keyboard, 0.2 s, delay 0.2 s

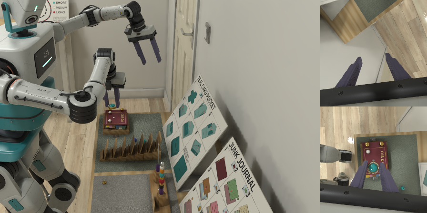R -185 736 1368, 3 95 32, 99 0 -11, 34. L -26 636 1627, 34 94 7, -89 30 34, 70. Base. Camera 865, 1 48 88, 100 -2 0

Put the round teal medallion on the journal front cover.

R> d1 f23 w8 x34
